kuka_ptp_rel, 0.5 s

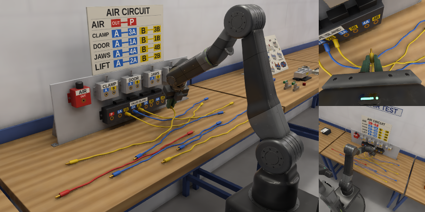R joints -7 28 92 -20 33 36, 629 -29 83, 48 -12 -87, -24 -97 0, 12. Torso joints 353. Base. Camera -362 846 555, 73 -59 -34, -64 -77 -1

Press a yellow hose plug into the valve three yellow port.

PTP_REL {A1 2.22, A2 6.10, A3 -11.43, A4 18.00, A5 2.70, A6 -32.24}
GRIP(0.0)
